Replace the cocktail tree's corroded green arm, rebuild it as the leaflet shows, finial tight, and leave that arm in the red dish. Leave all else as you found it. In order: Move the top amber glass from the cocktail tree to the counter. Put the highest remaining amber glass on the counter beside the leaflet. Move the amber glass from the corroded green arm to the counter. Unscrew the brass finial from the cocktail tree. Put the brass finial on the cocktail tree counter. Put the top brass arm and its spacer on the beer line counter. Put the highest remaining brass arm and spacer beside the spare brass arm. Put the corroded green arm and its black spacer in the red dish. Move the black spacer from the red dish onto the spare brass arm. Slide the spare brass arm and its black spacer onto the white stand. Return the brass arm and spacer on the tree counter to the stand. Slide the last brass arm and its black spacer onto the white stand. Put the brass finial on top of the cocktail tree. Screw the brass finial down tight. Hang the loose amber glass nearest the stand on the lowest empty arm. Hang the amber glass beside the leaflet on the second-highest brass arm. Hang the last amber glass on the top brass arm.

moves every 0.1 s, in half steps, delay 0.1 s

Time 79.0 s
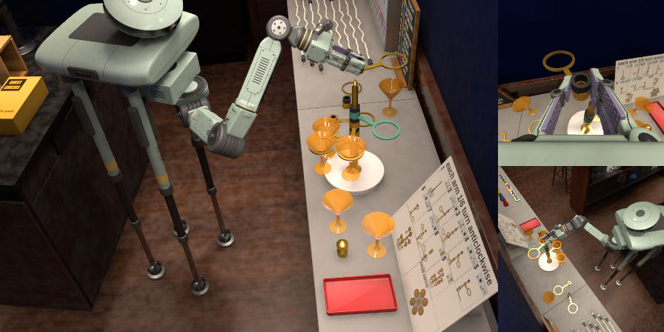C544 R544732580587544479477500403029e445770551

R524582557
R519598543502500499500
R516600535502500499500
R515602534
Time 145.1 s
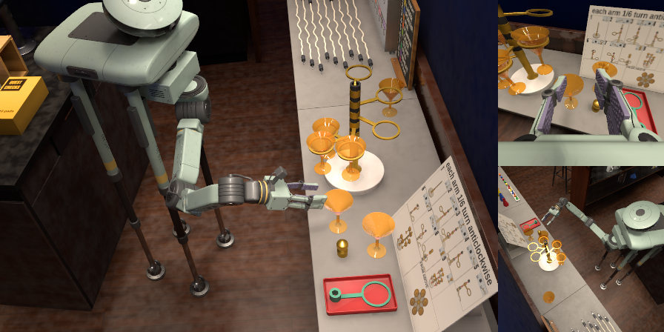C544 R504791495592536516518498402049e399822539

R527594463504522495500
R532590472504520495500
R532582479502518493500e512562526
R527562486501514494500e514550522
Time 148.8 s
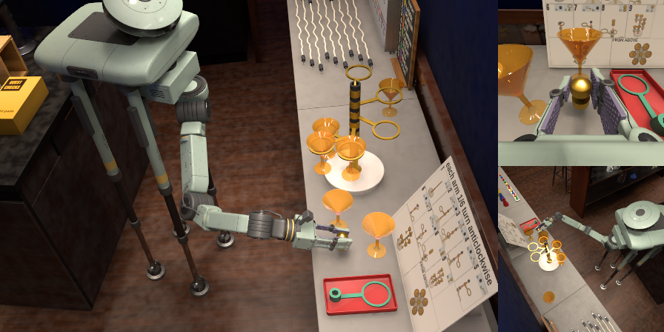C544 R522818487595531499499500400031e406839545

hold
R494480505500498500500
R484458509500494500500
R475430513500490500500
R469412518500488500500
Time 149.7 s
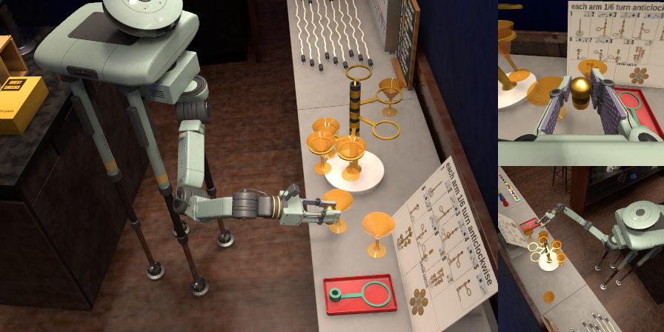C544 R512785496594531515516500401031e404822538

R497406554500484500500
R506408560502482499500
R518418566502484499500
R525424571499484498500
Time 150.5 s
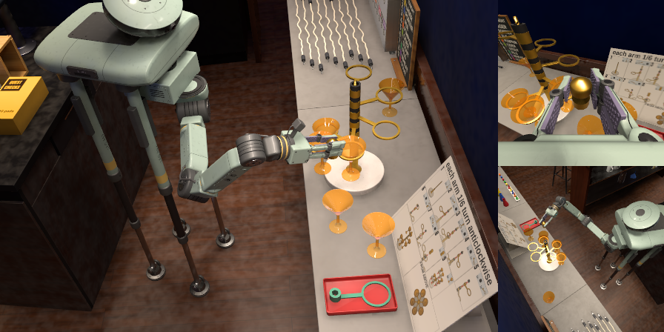C544 R521753525588531536538500407031e415800536

R535434578502486499500
R535434578502484499500e553456511
R535434578499484498500
R535434578500486500500
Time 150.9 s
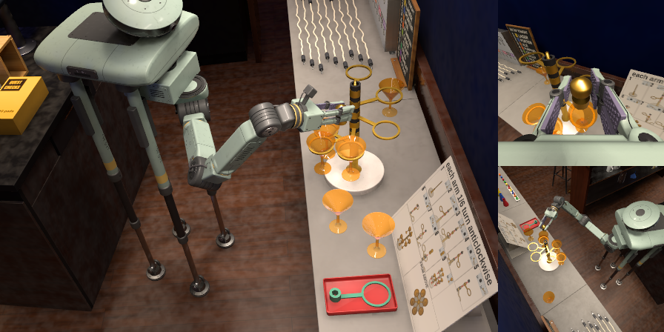C544 R530737545582532547550500413031e426789538

R535432578502486499500
R534434577500486497500
R533438575499486498500
R531446569500488500500
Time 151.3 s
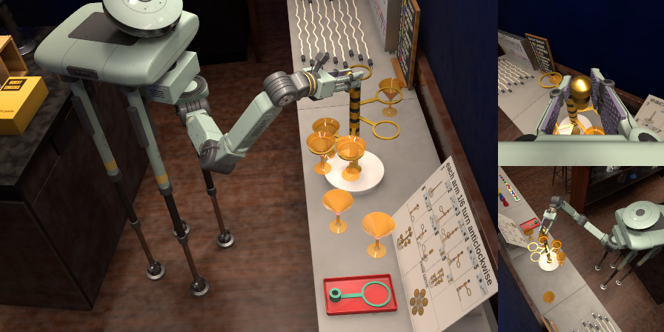C544 R536724560577531555558500418031e437777544

R521472549502492499500
R511498529502496499500
R505506511
hold
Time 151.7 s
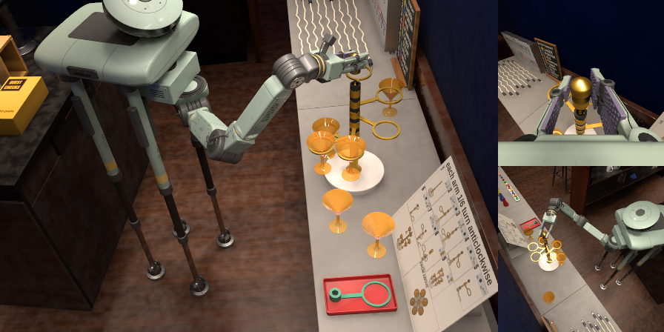C544 R540722567575531558561500421031e441774546

hold
hold
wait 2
R500516500
R500530500
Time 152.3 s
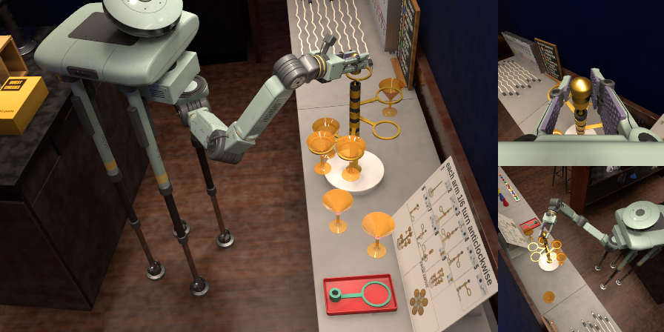C544 R540722567575531558561500421031e440776545

R500530500
R498522501
R498514501
R500512500
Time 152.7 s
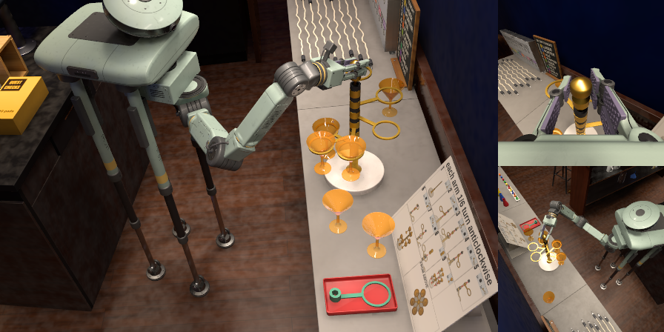C544 R540729568575531558561500421031e439781544

R499512498
R499512498
hold
hold
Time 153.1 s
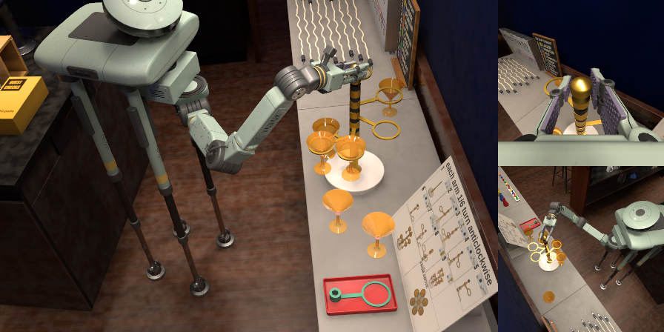C544 R540731567575531558561500421031e438783543

hold
R498502501500502500500
R498504501500504500500
R500502500500512500500
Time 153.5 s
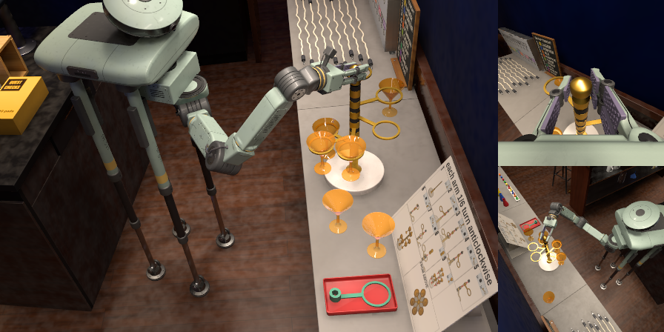C544 R540732568576531557560500420031e438783542

R500500500500520500500
R500498500500526500500
R499498498500526500500
R499498498500520500500
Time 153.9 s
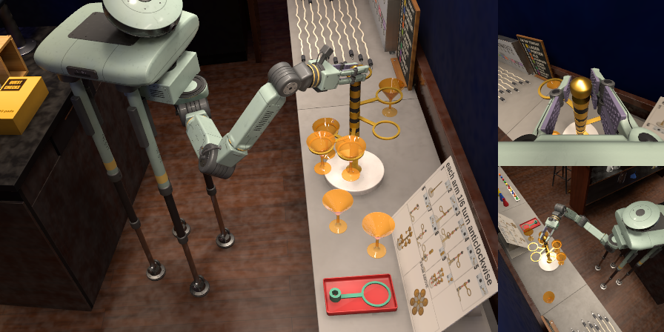C544 R540732567585531542545500410031e431783540

R500498500500512500500
R500498500500506500500
hold
hold
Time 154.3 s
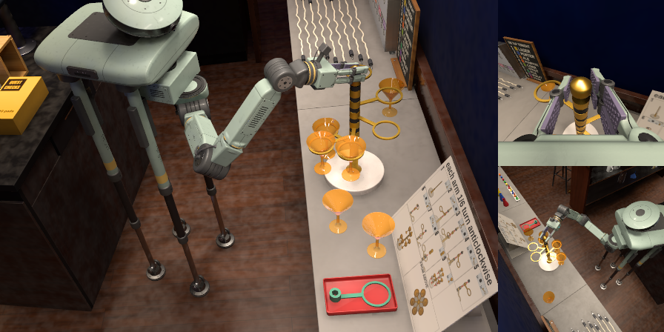C544 R540732567588531537539500408031e429783540

R500500500500500500510
R500500500500500500508
hold
hold
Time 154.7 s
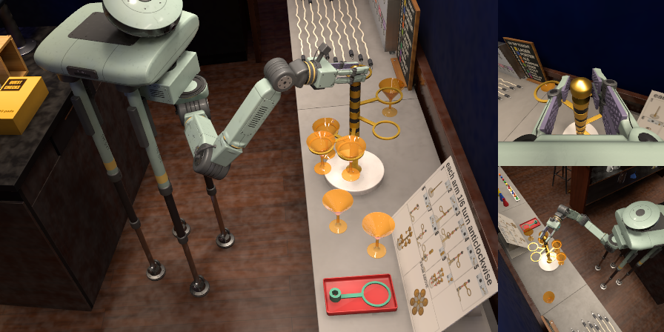C544 R540732567588530537539500408040e429783540

R497502500
R489504495e498508497
R481506491e491514494
R488504487
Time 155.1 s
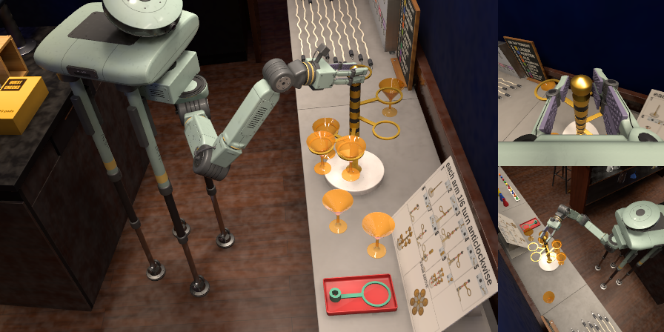C544 R538732566588530537539500408040e428784539

R502502489
R520500500
R534500510
R541502512
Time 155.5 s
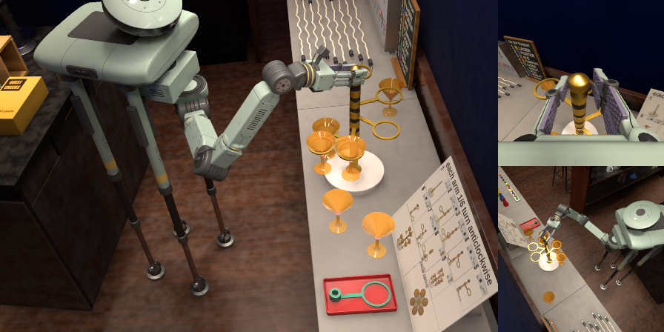C544 R541732567587531538540500408040e430784540

R537502513
R520500517
R500500520
R478500511
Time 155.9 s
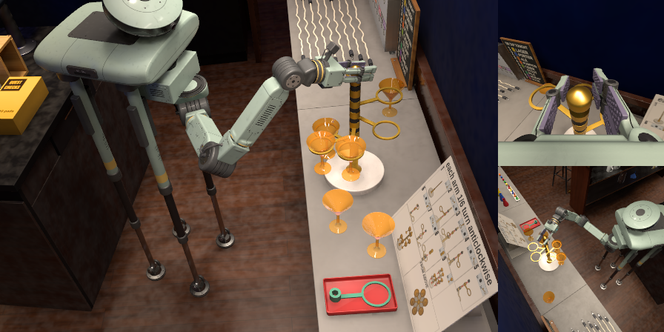C544 R545733570588531537539500408040e433782541

R465500493
R459498488
R462498488
R480498483
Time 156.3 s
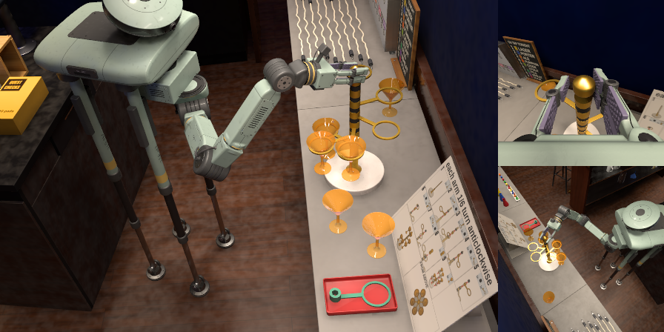C544 R537733567588531537539500408040e428784539

R500498480
R521500492
R533500508
R541500512
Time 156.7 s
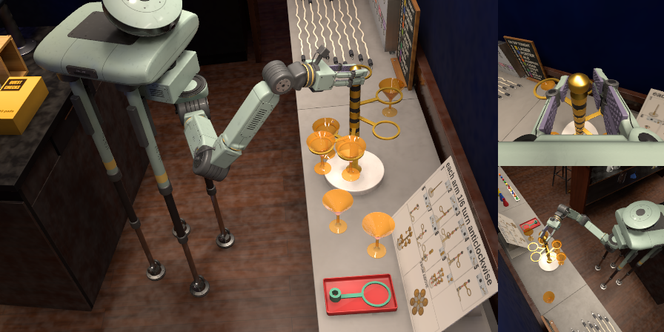C544 R541732567587531538540500408040e430783540

R538502515
R521502519
R497502520
R477498509
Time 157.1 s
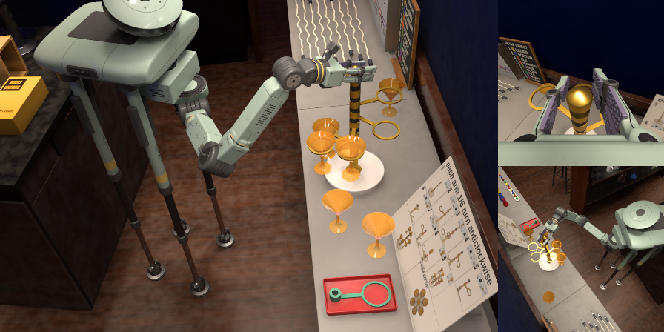C544 R545733571588531537539500408040e433782541

R467498492
R459498488
R462498488
R480498483
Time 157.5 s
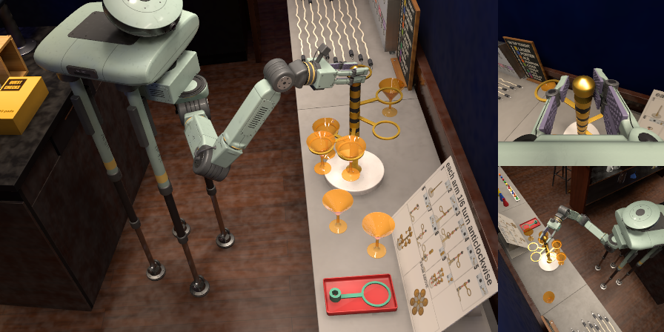C544 R538733568588530537539500408040e427784539

R500498480
R520500490
R533500508
R541500512
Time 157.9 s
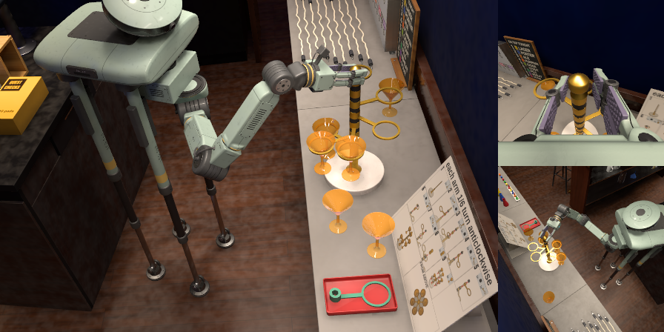C544 R541732567587531538540500408040e430783540

R538502515
R521502519
R500502520
R477498509
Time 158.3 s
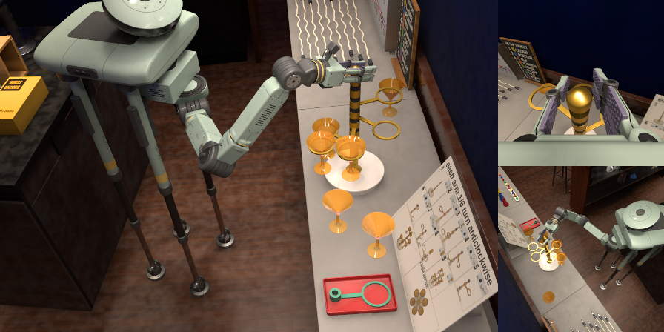C544 R545733570588531537539500408040e432782541

R465498493e482510493
R459498488
R461498487
R478498484
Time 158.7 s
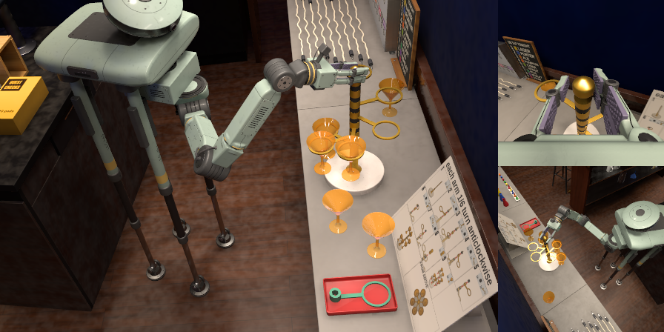C544 R537733567588530537539500408040e428784539

R501498482
R523502491
R535502507
R541502512
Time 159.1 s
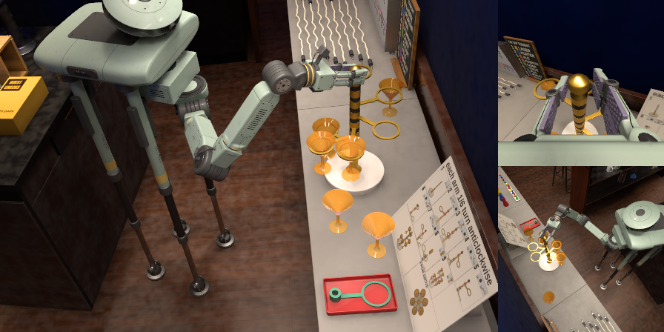C544 R541732567587531538540500408040e430784540

R538500512
R525502507
hold
hold
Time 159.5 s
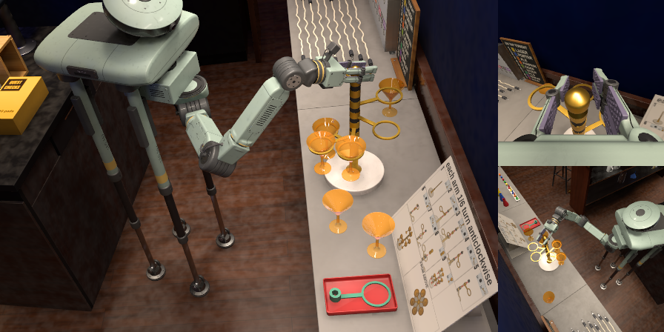C544 R546732569588531537539500408040e434782541

hold
R497504510
R490504517
R477502509
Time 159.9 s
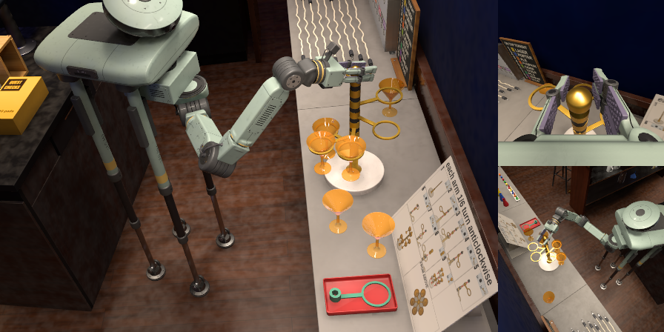C544 R545733570588531537539500408040e433783541

R465500493
R459500488
R461498487
R480498483
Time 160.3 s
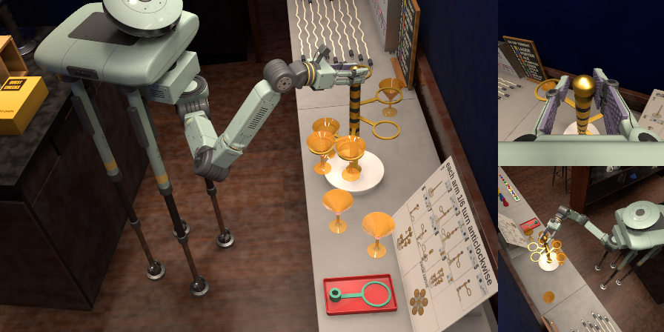C544 R537733567588531537539500408040e427785539

R501498482
R521500492
R533500508
R541500512
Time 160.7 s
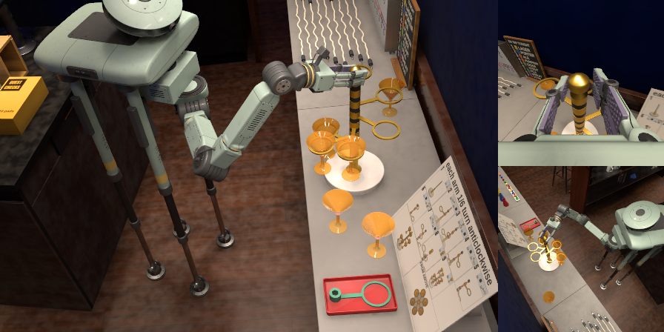C544 R541733567587531538540500408040e430784540

R537502513
R520502517
R498502521
R478500511
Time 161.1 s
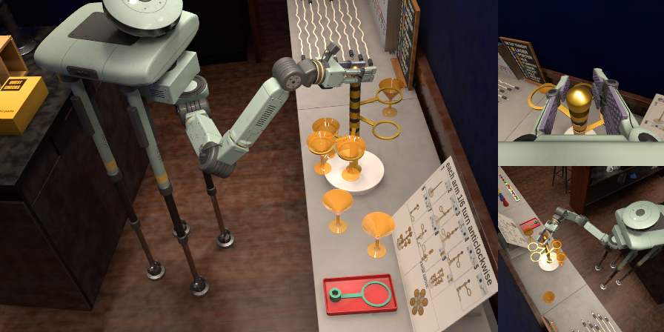C544 R545733571588531537539500408040e432783541

R467498492
R459498488
R461498487
R480498483
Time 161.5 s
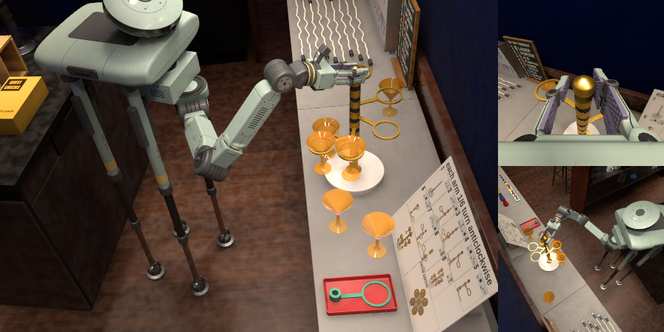C544 R538733568588530537539500408040e427785539

R500498480
R521500492
R533500508
R541500512
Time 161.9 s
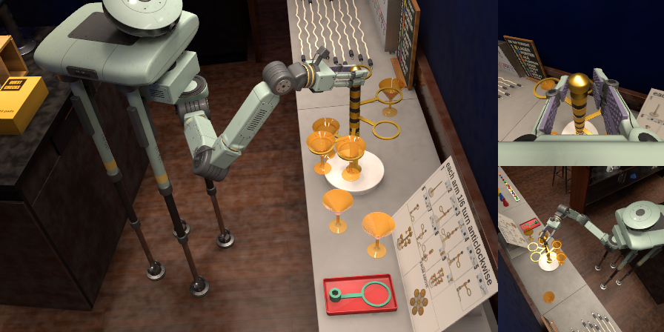C544 R542733567587531538540500408040e430784540

R537502513
R520502517
R500502520
R478500511e489506495
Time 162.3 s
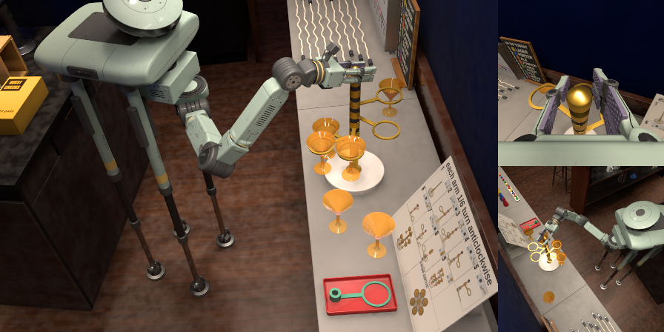C544 R545733570588531537539500408040e432782541

R465500493e481510491
R459498488e476510490
R461498487e477508492
R480498483
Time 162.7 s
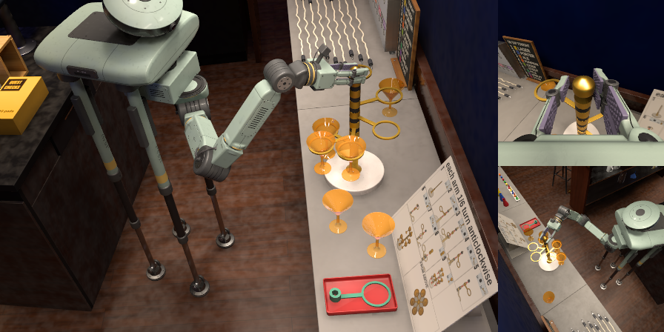C544 R537733567588531537539500408040e428785539

R501498482
R521500492
R533502508
R541502512
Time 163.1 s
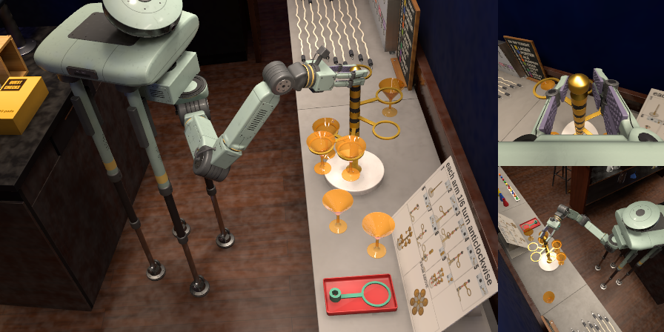C544 R542733567587531538540500408040e430784540

R538502515
R519502519
R497502520
R479498508
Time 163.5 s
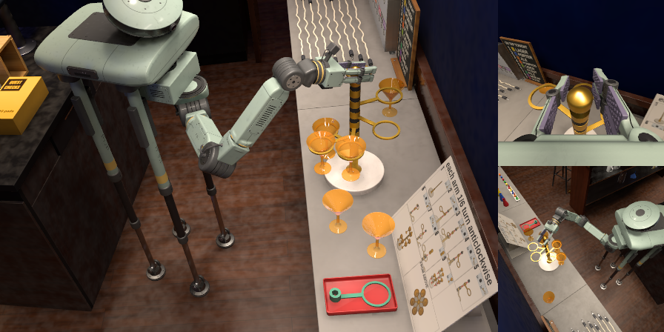C544 R545733571588531537539500408040e433783541

R467498492
R459498488
R461498487
R478498484
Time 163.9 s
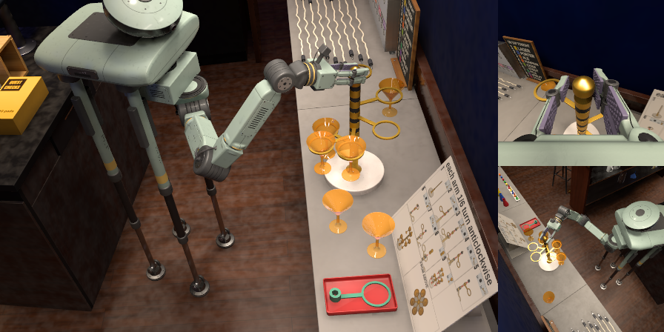C544 R538733568588531537539500408040e428785539

R500498480
R520500490
R533500508
R541500512
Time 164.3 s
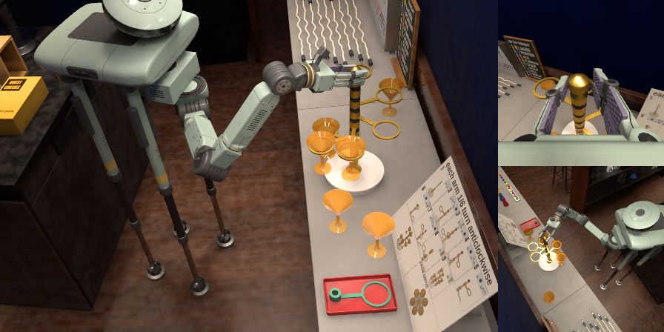C544 R542733567587531538540500408040e430784540

R538502512
R525502507
hold
hold
